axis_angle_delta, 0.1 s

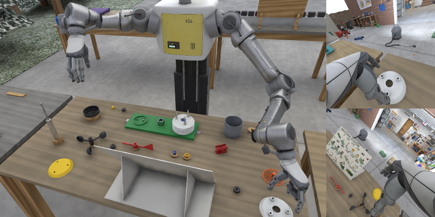R 566 -300 414, 0 0 -100, 97 26 0, 104, tips 9 -10 133, 25 112 135, 6 113 135, -11 113 131. L 705 524 64, 26 -20 -95, -57 -82 2, 62, tips 10 2 134, 16 -105 135, 7 -47 80, -11 -44 71. Base. Camera 1284 326 847, -75 -30 -59, -32 94 -7

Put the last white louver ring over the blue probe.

right position: 0.0 0.0 0.0; thumb: 0.0 0.0 0.0; index: 0.0 0.0 0.0; middle: 0.0 0.0 0.0; ring: 0.0 0.0 0.0
left position: 0.0 0.0 -0.4; gripper: 6.2; thumb: 0.0 0.0 0.0; middle: 0.0 0.0 0.0; ring: 0.0 0.0 0.0
